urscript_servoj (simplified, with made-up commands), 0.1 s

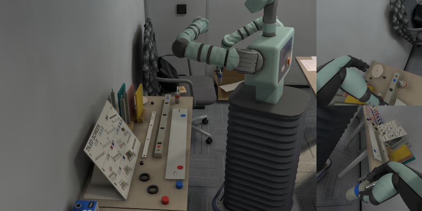R joints 45 85 -69 112 128 -46 -52, 365 -285 133, 0 0 -100, 17 98 0, 21, tips 13 22 104, 18 56 105, 3 56 105. L joints 94 34 -67 104 99 -115 125, 472 -12 353, 0 0 -100, -100 -1 0, 81, tips 13 9 104, 18 -88 105, 3 -89 105. Torso joints 330. Base. Camera -445 1773 1146, 46 -74 -49, -86 -51 -4
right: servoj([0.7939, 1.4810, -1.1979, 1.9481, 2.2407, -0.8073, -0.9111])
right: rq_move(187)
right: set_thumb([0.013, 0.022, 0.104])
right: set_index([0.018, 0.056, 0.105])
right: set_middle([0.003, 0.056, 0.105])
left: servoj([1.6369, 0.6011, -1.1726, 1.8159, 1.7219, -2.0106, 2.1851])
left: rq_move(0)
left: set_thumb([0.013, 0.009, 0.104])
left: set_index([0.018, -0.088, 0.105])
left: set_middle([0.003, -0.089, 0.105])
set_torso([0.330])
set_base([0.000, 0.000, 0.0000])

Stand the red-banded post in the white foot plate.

right: servoj([0.7977, 1.4797, -1.1992, 1.9496, 2.2367, -0.8083, -0.9041])
right: rq_move(234)
right: set_thumb([0.015, 0.041, 0.098])
right: set_index([0.017, 0.042, 0.100])
right: set_middle([0.004, 0.050, 0.103])
left: servoj([1.5635, 0.5531, -1.2200, 1.7663, 1.5972, -1.9614, 2.1904])
left: rq_move(57)
left: set_thumb([0.013, -0.004, 0.105])
left: set_index([0.018, -0.075, 0.106])
left: set_middle([0.003, -0.076, 0.105])
set_base([0.000, 0.000, -0.0001])
